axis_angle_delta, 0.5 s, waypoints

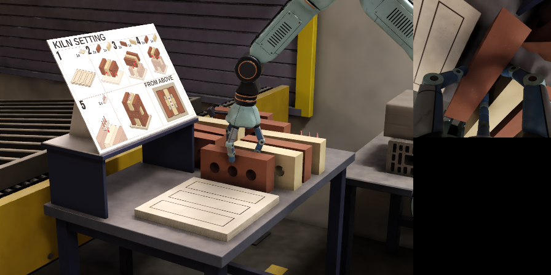R 497 160 93, 12 1 -99, 9 -100 0, 62, tips 0 -37 147, 36 24 146, -29 23 146. Base. Camera -407 1524 633, 57 -77 -29, -80 -60 0

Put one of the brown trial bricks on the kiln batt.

position: 0.1 0.1 1.8; rotation: 0.34 -0.36 -0.87 0.1; gripper: 3.2; thumb: 0.0 3.8 -1.7; index: -2.6 -2.6 -1.1; middle: 2.8 -3.1 -1.7
base: 0.0 0.0 0.0
